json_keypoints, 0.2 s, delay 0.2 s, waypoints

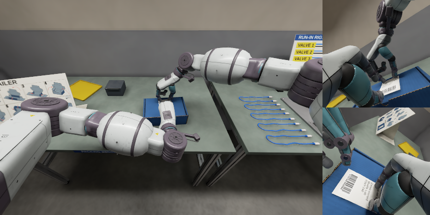R 770 -24 101, 0 1 -100, -3 100 1, 16, tips 21 33 153, 23 84 155, 9 55 93. L 645 -25 126, 70 7 -71, -69 -19 -70, 13, tips 21 -34 153, 23 -82 155, 8 -54 93. Base. Camera 202 -2 585, 72 0 -70, 0 -100 0
{"right": {"points": [770.2, -25.3, 220.7, 770.3, -42.5, 100.6, 769.2, -6.5, 100.9], "thumb": [21.3, 32.9, 153.1], "index": [22.6, 83.9, 154.7], "middle": [8.9, 54.7, 93.2]}, "left": {"points": [561.2, -33.8, 211.2, 633.7, -28.5, 114.2, 656.5, -22.3, 137.2], "thumb": [21.3, -34.4, 152.8], "index": [23.0, -81.5, 154.6], "middle": [8.3, -54.0, 93.4]}, "base": [0.0, 0.0, 0.000]}

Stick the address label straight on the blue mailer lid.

{"right": {"points": [769.7, -23.6, 225.3, 769.7, -41.6, 105.3, 768.8, -5.6, 105.3], "thumb": [21.4, 32.6, 153.2], "index": [21.8, 85.3, 155.2], "middle": [8.9, 54.8, 92.4]}, "left": {"points": [574.1, 30.2, 241.9, 620.5, 29.0, 127.7, 666.6, 28.8, 160.4], "thumb": [21.5, -18.3, 152.8], "index": [21.5, -97.9, 154.6], "middle": [8.2, -53.9, 93.4]}, "base": [-0.3, 0.3, -0.001]}
